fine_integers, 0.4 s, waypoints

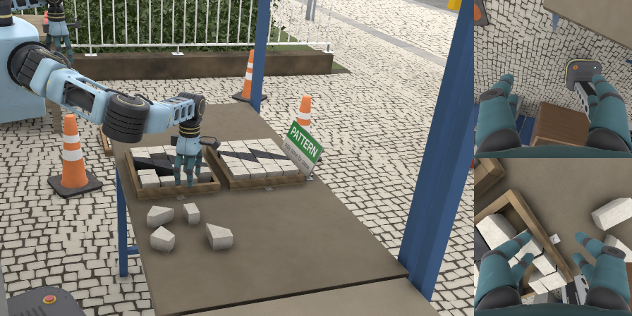R 425 -355 919, 0 1 -100, -76 -65 -1, 64, tips 19 -40 131, 19 40 131, -19 40 131, -19 -40 131. L 352 404 1090, 0 0 -100, 0 -100 0, 112, tips 19 66 131, 19 -66 131, -19 -66 131, -19 66 131. Base. Camera -347 -1484 1646, 58 69 -44, 78 -62 7
42531,-35497,91927,-28470,13118,-14,6401,1881,-4016,13087,1857,4005,13130,-1857,4010,13097,-1857,-3995,13119,35170,40381,109033,31386,-5,19,11170,1855,6610,13104,1857,-6609,13104,-1857,-6609,13104,-1857,6613,13102,0,0,0

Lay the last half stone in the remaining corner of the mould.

38920,-41773,91654,-23151,21146,-4,6493,1896,-4063,13092,1857,4042,13129,-1857,4095,13091,-1857,-4034,13120,35195,40395,109026,31394,-8,16,11170,1855,6610,13104,1857,-6609,13104,-1857,-6609,13104,-1857,6613,13102,6,6,0
